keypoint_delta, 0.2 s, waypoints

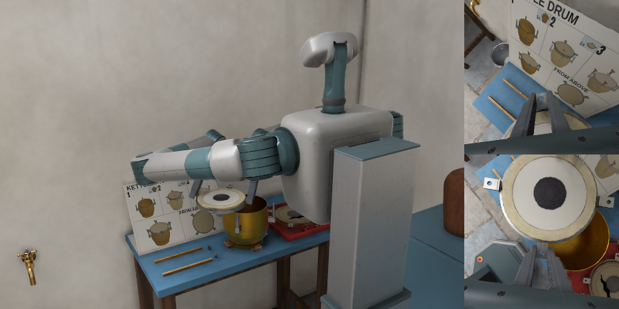R 54 706 1495, -19 98 6, 29 0 96, 22. L -179 708 1566, -38 92 11, 29 0 96, 22. Base. Camera 950, -1 33 95, 100 3 0

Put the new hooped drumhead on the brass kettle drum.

R592511556509500521497500479 L594510555493500480505501522 B500499500
